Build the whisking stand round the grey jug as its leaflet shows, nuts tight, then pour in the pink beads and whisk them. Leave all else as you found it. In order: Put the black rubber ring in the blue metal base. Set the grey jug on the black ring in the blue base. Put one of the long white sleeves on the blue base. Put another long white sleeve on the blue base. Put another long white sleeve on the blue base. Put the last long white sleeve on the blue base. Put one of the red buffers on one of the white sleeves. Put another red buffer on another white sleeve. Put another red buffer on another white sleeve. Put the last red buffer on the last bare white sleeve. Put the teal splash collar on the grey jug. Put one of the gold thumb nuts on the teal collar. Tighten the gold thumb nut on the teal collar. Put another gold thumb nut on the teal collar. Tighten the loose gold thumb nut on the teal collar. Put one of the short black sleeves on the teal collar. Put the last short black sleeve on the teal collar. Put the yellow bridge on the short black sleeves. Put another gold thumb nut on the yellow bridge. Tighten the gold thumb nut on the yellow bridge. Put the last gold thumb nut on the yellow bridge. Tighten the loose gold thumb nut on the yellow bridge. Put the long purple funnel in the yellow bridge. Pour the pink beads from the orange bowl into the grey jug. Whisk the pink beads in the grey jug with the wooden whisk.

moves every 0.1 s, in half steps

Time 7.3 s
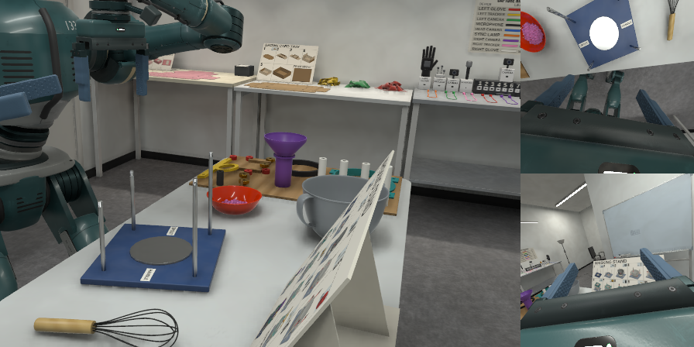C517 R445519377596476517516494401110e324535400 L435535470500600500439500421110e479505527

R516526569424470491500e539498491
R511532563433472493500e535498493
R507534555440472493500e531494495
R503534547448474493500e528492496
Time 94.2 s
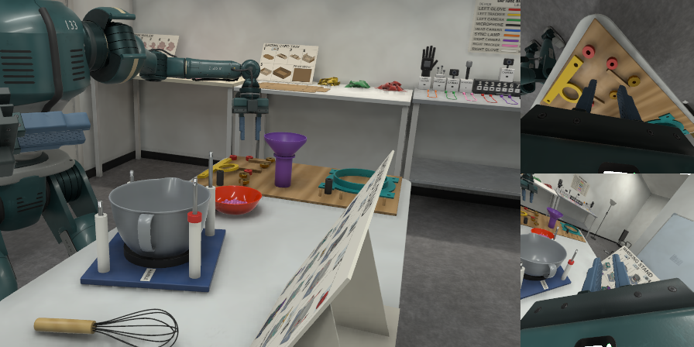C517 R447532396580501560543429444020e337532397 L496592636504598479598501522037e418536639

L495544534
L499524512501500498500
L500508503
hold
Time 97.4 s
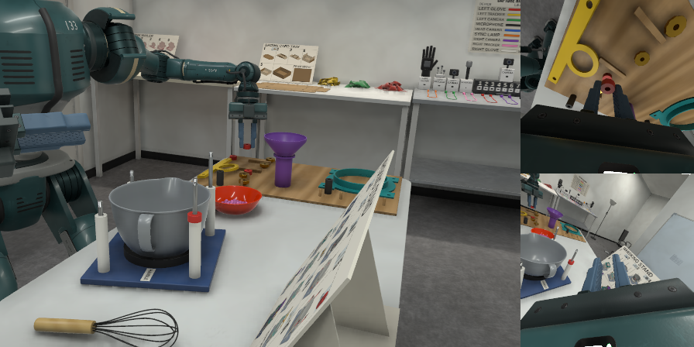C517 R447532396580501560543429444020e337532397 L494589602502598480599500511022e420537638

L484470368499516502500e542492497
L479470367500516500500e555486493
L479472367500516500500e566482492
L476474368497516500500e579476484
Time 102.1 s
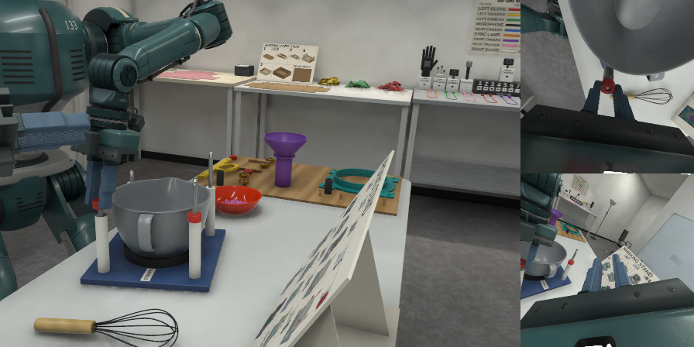C517 R447532396580501560543429444020e337532397 L434577442489598482584500446022e472502517

L501512498
L501512498
L501510498
L501510498
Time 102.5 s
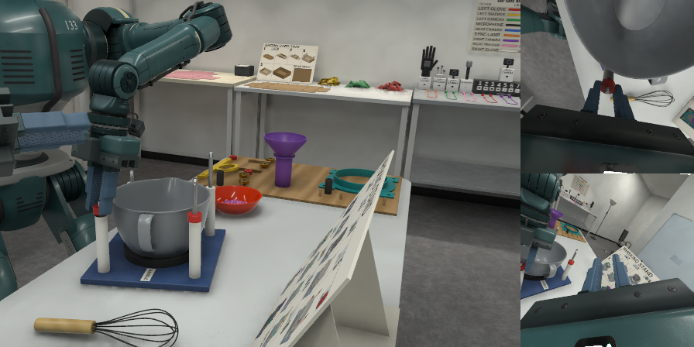C517 R447532396580501560543429444020e337532397 L434579442489598482584500446022e472504517

hold
L501504498
hold
hold
L501500498500500500514
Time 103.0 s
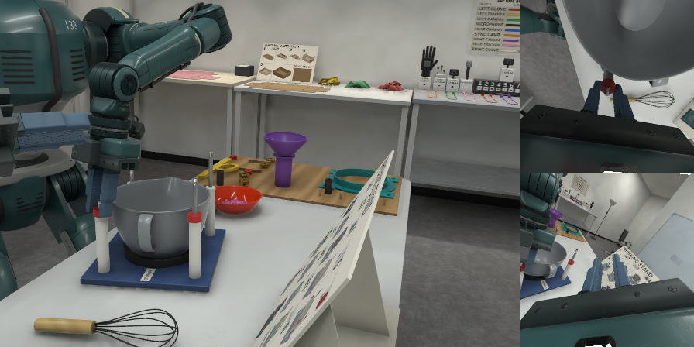C517 R447532396580501560543429444020e337532397 L434580442489598482584500446022e472504517

L501500498500500500513
hold
L497500500
hold
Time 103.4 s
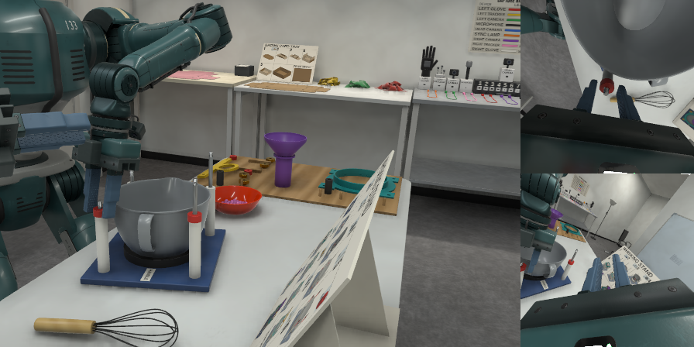C517 R447532396580501560543429444020e337532397 L434580441489598482584500446035e472504517

hold
hold
L500482500500500500505
L502466504
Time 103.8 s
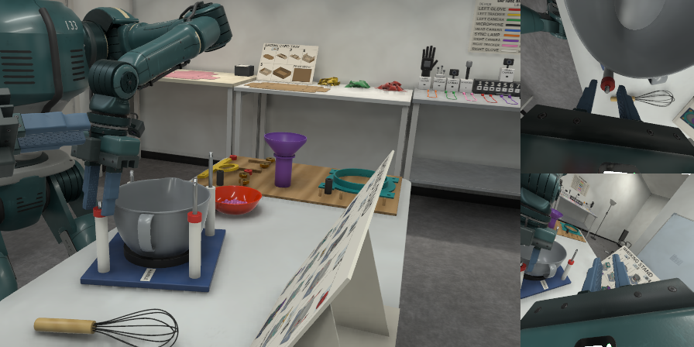C517 R447532396580501560543429444020e337532397 L434578441489598482584500446039e472504517

L513462522
L527468545497498500497
L541478575496498502500
L552486598495498504500e549480609
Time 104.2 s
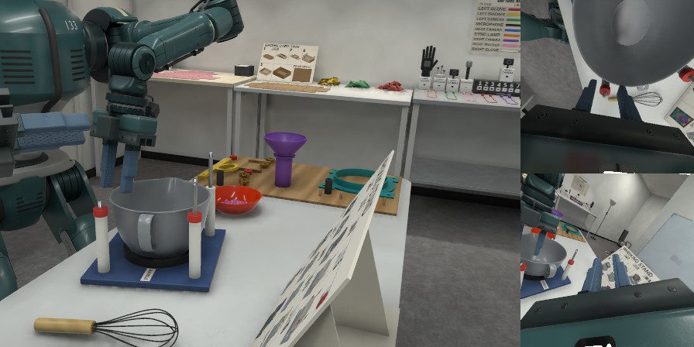C517 R447532396580500560543429444020e337532397 L441572453489597480585499447037e478499527

L555494613495496504500
L553500619495496504500
L549504621495496504500
L548506623495496504500
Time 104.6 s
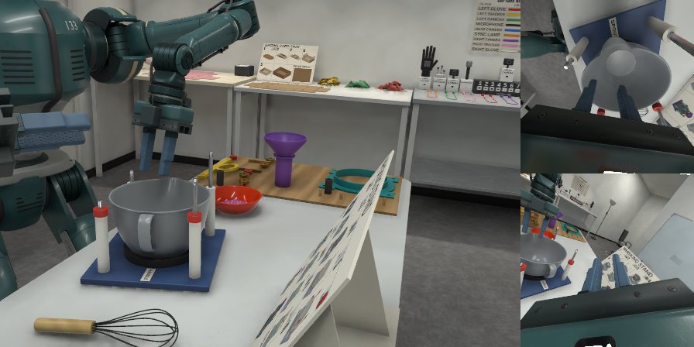C517 R447532396580500560543429444020e337532397 L452572478487596475586499450037e487498555

L548508623495496504500e500518654
L545510623496496505500
L542510621495494504500
L540514624495494504500
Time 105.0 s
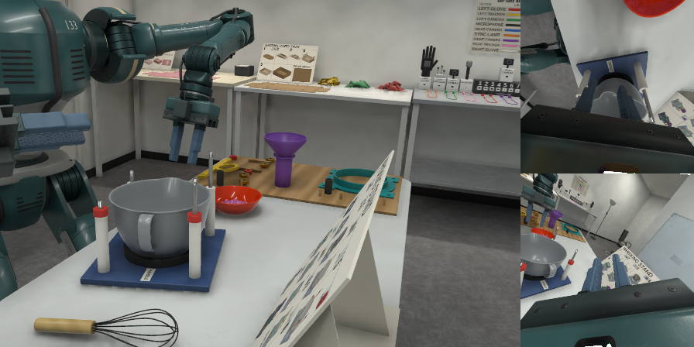C517 R447532396580501560543429444020e337532397 L462573503485594470588499453037e484504589

L538514626494496505500
L538514626494496505500
L534514625495494504500
L533516627495494504500
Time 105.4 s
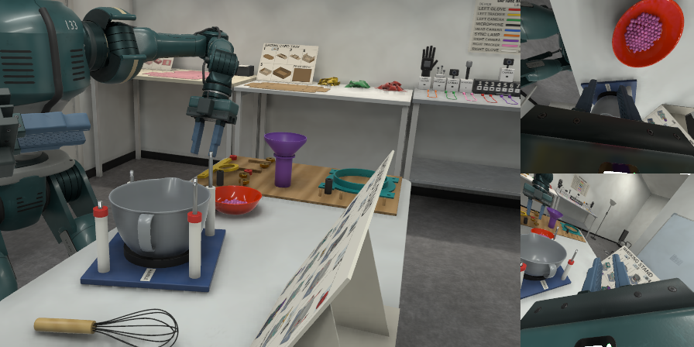C517 R447532396580501560543429444020e337532397 L470575526484592465590499456037e465517620

L531516625492496504500e373564587
L532516628492496504500e374562566
L529516629495494504500e385554544
L526518629495494504500e395538531
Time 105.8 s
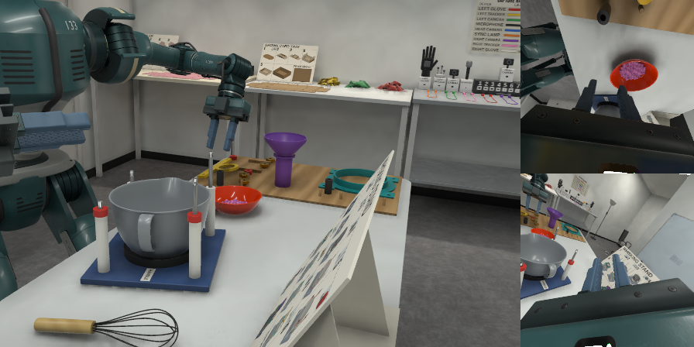C517 R447532396580501560543429444020e337532397 L477579556483589458592499460037e439530635

L525518631492494504500e407528521
L524518632492496504500e426520512
L520520630495496504500e446518505
L518520630495496504500e460510503
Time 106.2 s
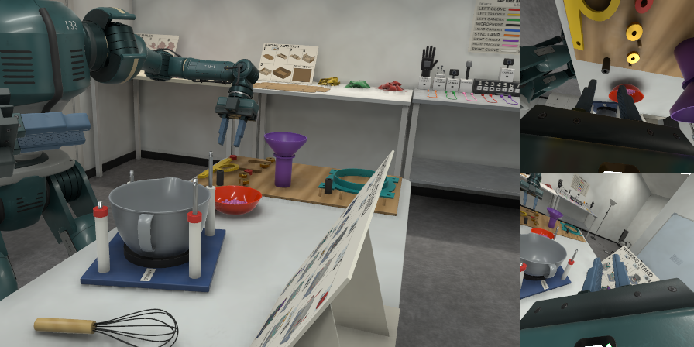C517 R447532396580501560543429444020e337532397 L482582583482586452593499464037e423535638

L518520630495496504500e470502503
L515522634493494502500e484502501
L513522630493496502500e497500500
L509524632496496502500e510498500
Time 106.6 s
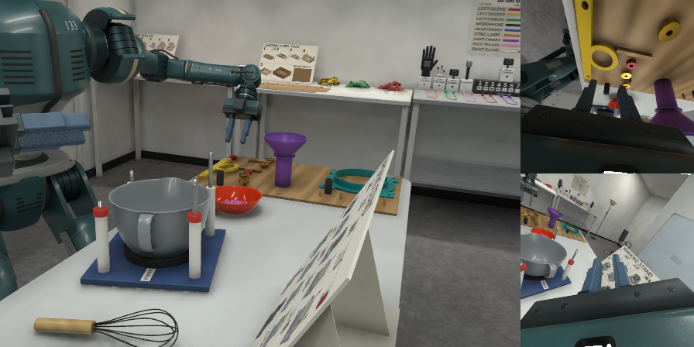C517 R447532396580501560543429444020e337532397 L485587610482583447594499467037e419536639

L506526629496496502500e523494500
L502528628496496502500e534478501
L499532619496498502500e548476499
L497534605499498502500e550490493
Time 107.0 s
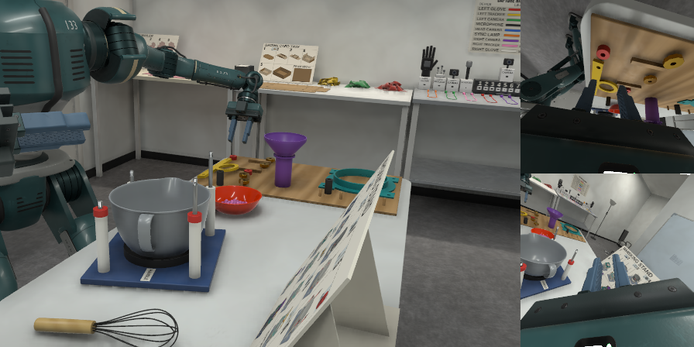C517 R447532396580501560543429444020e337532397 L485593636482580443595500469037e425533638

L495534571
L494530538
L496520515
hold
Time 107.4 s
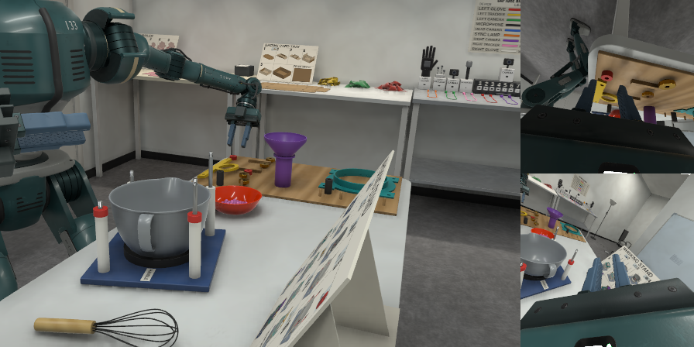C517 R447532396580501560543429444020e337532397 L484598643482580443595500470037e431534637

hold
hold
L498508496
L496518489
L493528482
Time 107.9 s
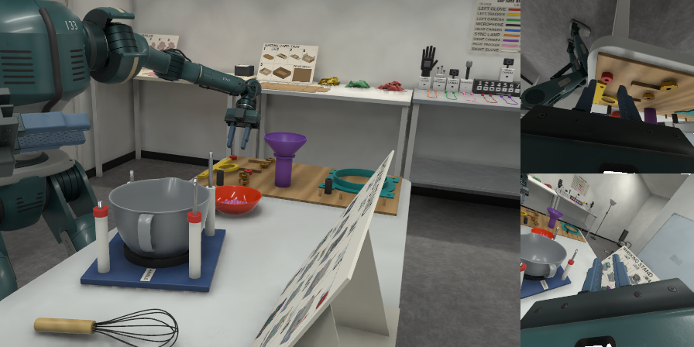C517 R447532396580501560543429444020e337532397 L484600642482581444595500470037e430535637

L493534480
L494530481
L495522484
L497512490
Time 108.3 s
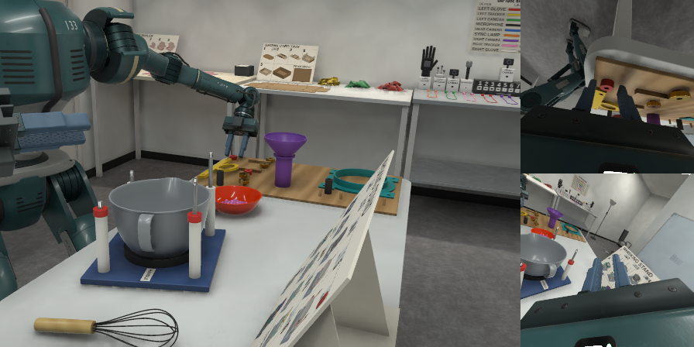C517 R447532396580501560543429444020e337532397 L483606638482581444595500470037e428537637

hold
hold
hold
L500500500501500498463
hold
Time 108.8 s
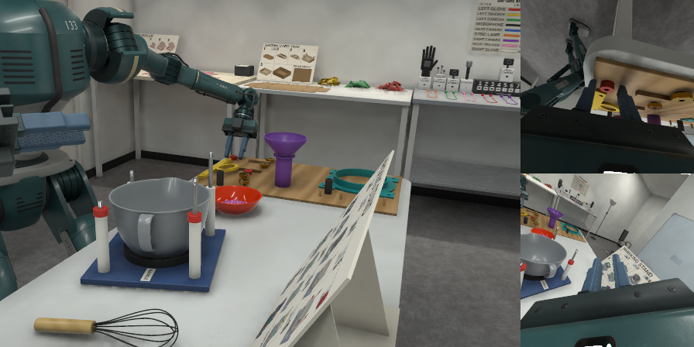C517 R447532396580501560543429444020e337532397 L483606638482581444595500470037e428537637

hold
hold
hold
hold
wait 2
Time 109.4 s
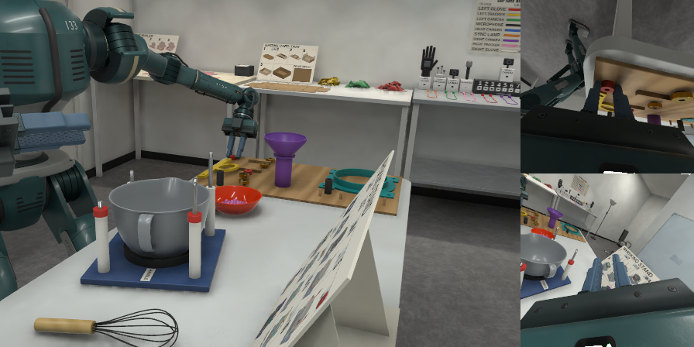C517 R447532396580501560543429444020e337532397 L482606638483581444595500470022e427537637

L500480500
L500456497500502500500
L500428480500506500500
L499412457500510500500e470474510
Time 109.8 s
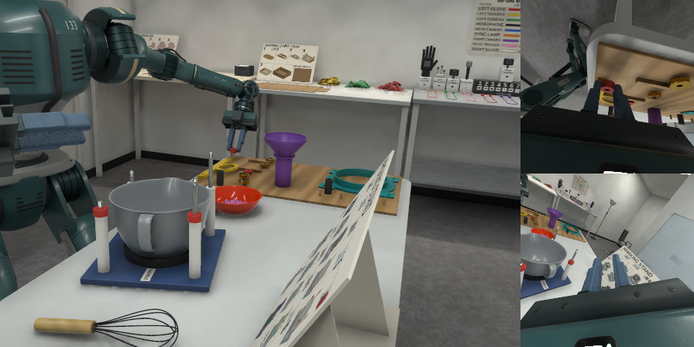C517 R447532396580501560543429444020e337532397 L483598636482581445595500468022e425534639

L497408430499512502500e470464510
L496416408499514502500e478458509
L497428390499516502500e486470505
L497436380497518500500e499488502
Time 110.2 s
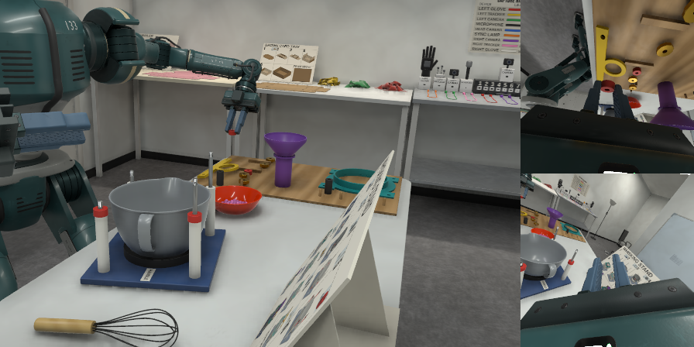C517 R447532396580501560543429444020e337532397 L482580618476582447591500459022e420526640

L496444378497520500500e513492500
L496450375499520502500e527496498
L497456373499520502500e541494495
L498458372497520500500e557496490
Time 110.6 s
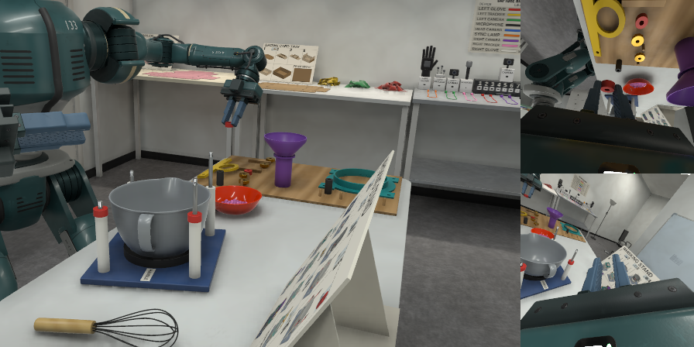C517 R447532396580501560543429444020e337532397 L480570592468581451584500446022e425525640

L497462370497522500500e568496486
L497464370497522500500
L497468370500522500500
L498470372500520500500
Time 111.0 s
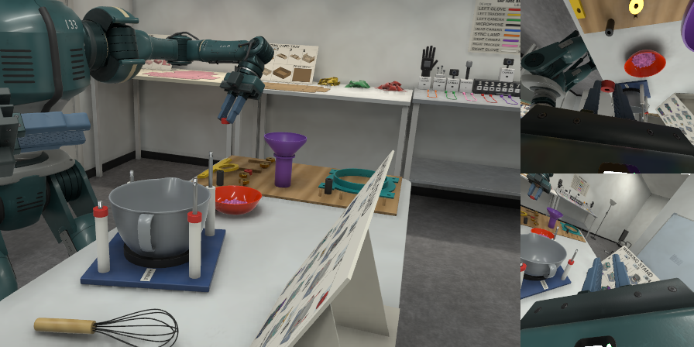C517 R447532396580501560543429444020e337532397 L479562565461581457574500433022e441522635

L497472370497520500500
L497474370497520500500
L498476372500520500500
L499476367500520500500
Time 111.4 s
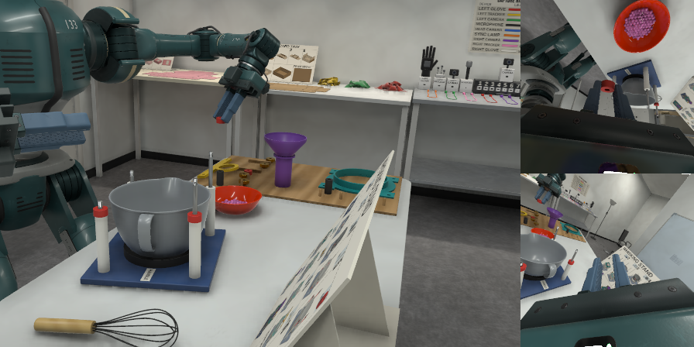C517 R447532396580501560543429444020e337532397 L478557538454581463563501423022e463517622

L499478367497518500500
L500482370497516500500
L500486370498516499500e573474382
L501492368498516499500e561472378
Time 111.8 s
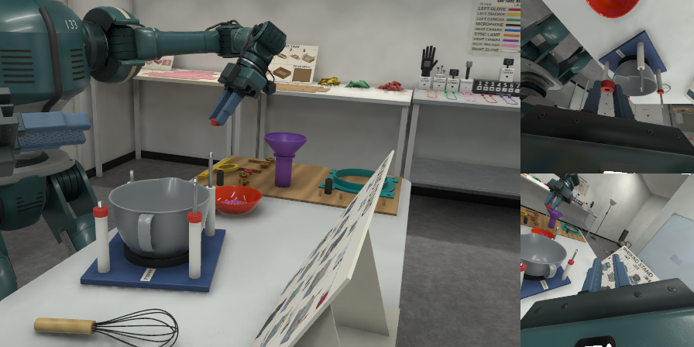C517 R447532396580501560543429444020e337532397 L477553510449581469552501415022e481512599

L500500376498512499500
L501508388498508499500
L501518421500504500500
L503524452
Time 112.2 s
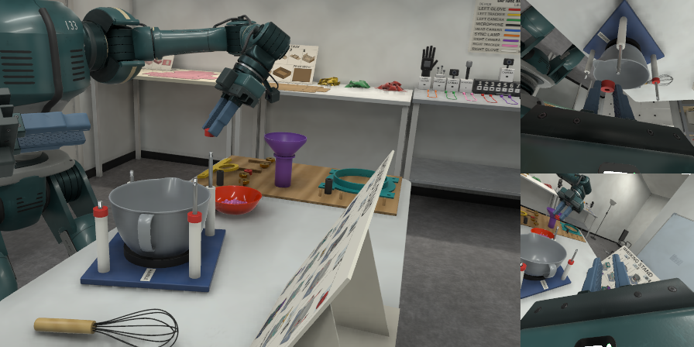C517 R447532396580501560543429444020e337532397 L476554487447581473546501411022e488510576

L503518480498500499500
hold
hold
hold
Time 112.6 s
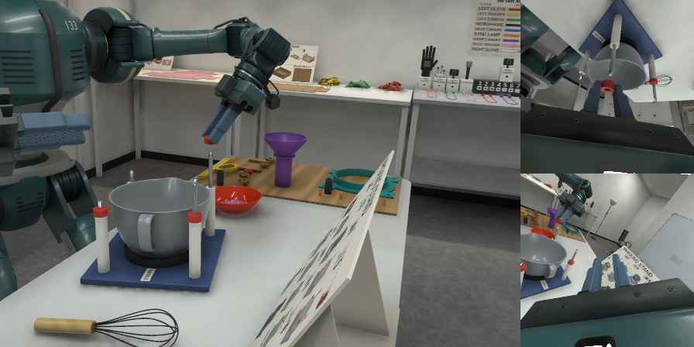C517 R447532396580501560543429444020e337532397 L476557485448581473546500411022e489511574

hold
L502504501
L503508500
L503510500
L501510498
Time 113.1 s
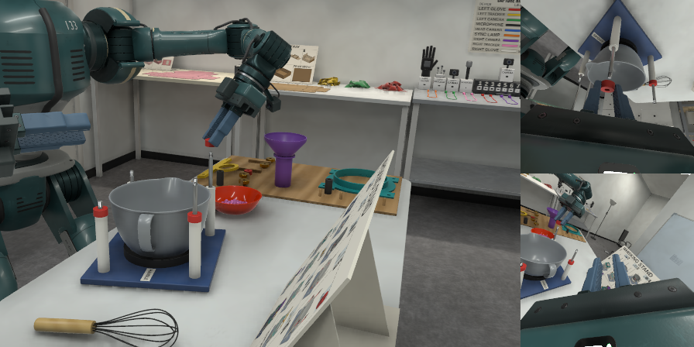C517 R447532396580501560543429444020e337532397 L477558485448581473546500411022e489511574

L501508498
L501508498
L500508500
L500510500
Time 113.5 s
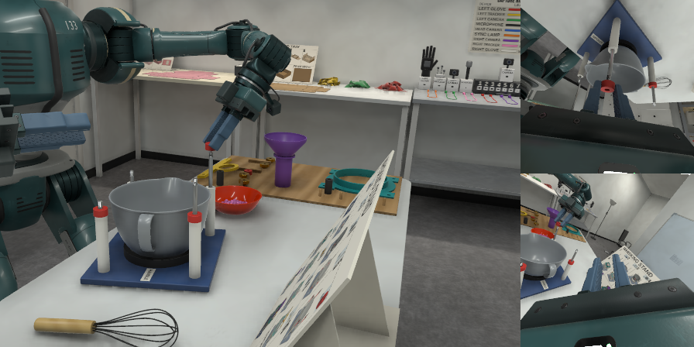C517 R447532396580501560543429444020e337532397 L477560484448581473546500411022e489512574

L500510500
L500510500502500501500
L500510500
L500510500
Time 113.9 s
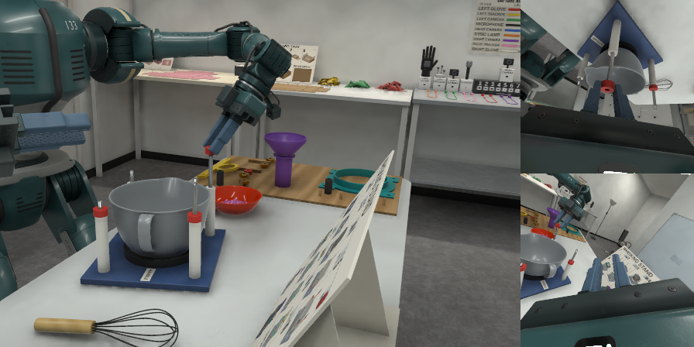C517 R447532396580501560543429444020e337532397 L477562484447581473546501411022e489513573

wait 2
L500500500
hold
L500504500
L500516500
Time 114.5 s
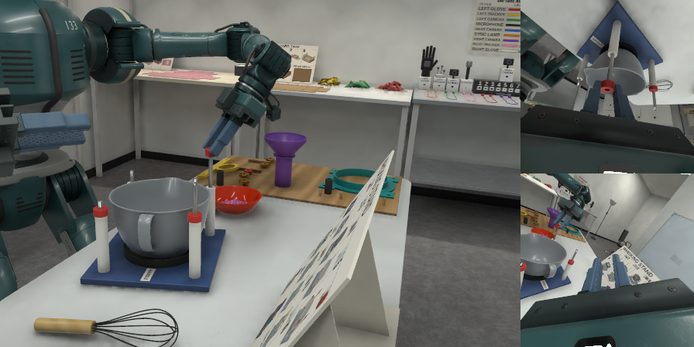C517 R447532396580501560543429444020e337532397 L477563484447581473546501411022e489514573

L500534500
L502554501
L502568501498500499500e500522497
L500562500e501516496
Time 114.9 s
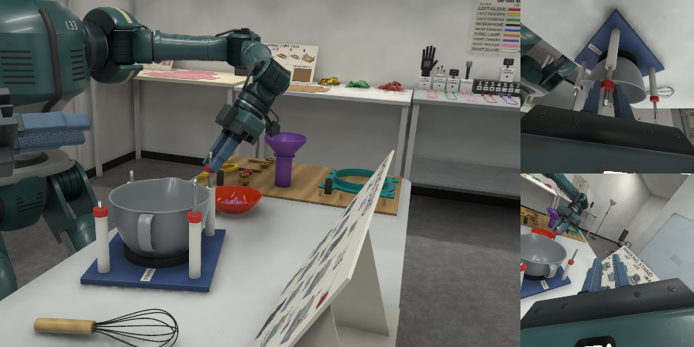C517 R447532396580501560543429444020e337532397 L477573484447581473546501411022e489517572

L500546500
L500524500
hold
L500500500501500498500
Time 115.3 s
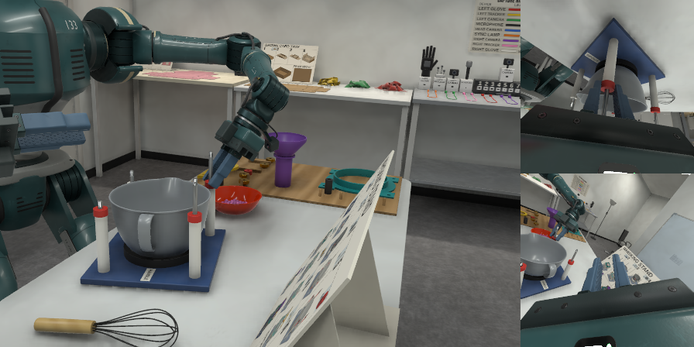C517 R447532396580501560543429444020e337532397 L477579484448581473546500411022e489519572

hold
hold
L500500500500500500514
L500500500500500500513
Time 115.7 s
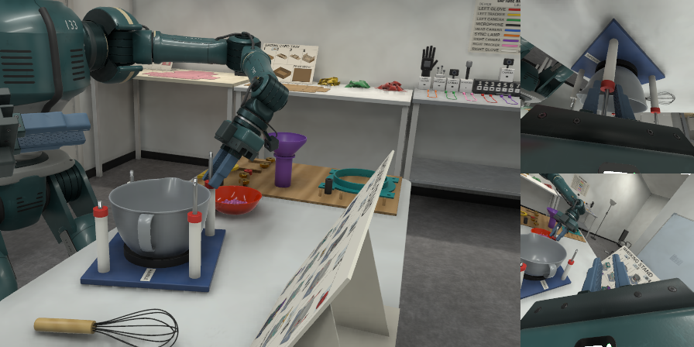C517 R447532396580501560543429444020e337532397 L477579484448581473546500411028e489519572

hold
hold
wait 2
L502478501
L502452501500498500505
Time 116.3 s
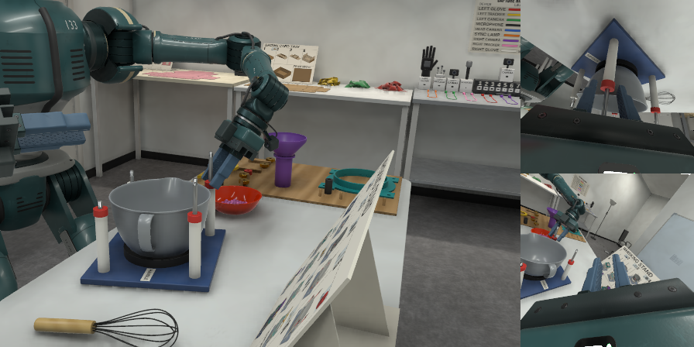C517 R447532396580501560543429444020e337532397 L477578484448581473546500411035e489519572

L502420507500496500500
L504400518501494498497
L509390542502492497500
L513394567502490497500
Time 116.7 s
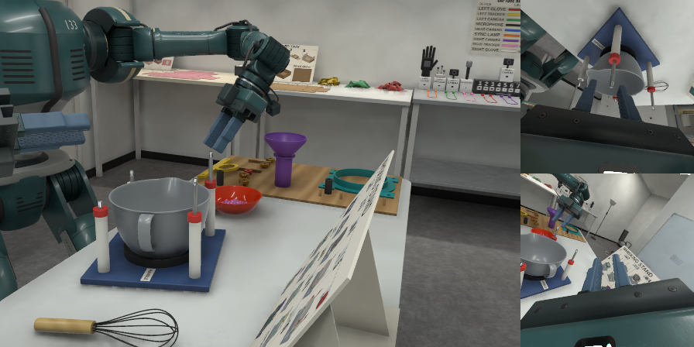C517 R447532396580500560543429444020e337532397 L478558489451582472550500413037e488511579

L517416595502488497500e470472590
L521442616502486497500e460486605
L523470627505486496500
L524490632505486496500
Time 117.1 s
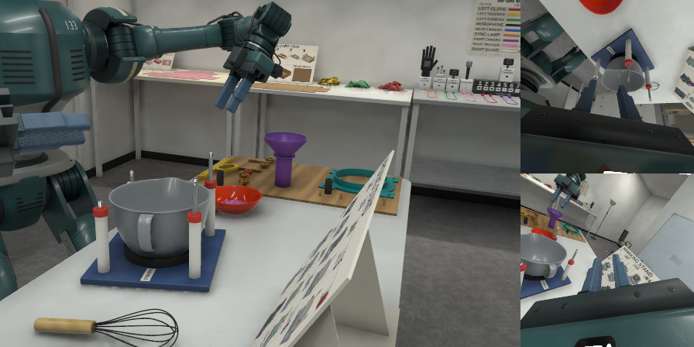C517 R447532396580501560543429444020e337532397 L482545508456584468557499418037e480509600

L525510634505486496500
L525520634505486496500
L524530635505486496500
L524538632505486496500
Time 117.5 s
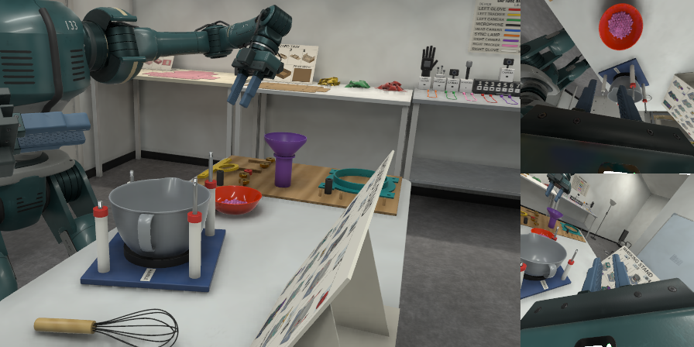C517 R447532396580501560543429444020e337532397 L488548539462586466567500426037e466516619

L525544631505484496500
L524550628506484495500
L523556627506486495500e429530542
L521560623505486496500
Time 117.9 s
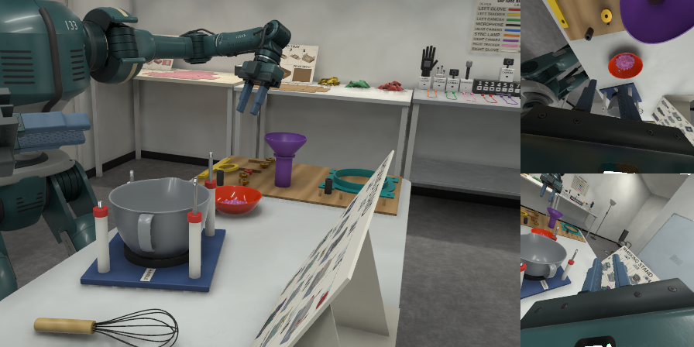C517 R447532396580501560543429444020e337532397 L494558566469588465575500434037e451522631

L519566619505486496500
L516574616507486498500
L513584610505488496500
L513594600505488496500e473510510
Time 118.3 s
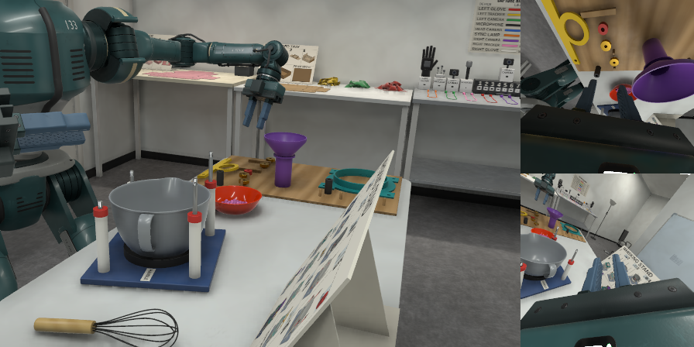C517 R447532396580501560543429444020e337532397 L498573591475590465581500442037e440524636

L505600574504490498500e481512506
L499602549504492498500e490506503
L493584522e497504500
L493558502501498498500
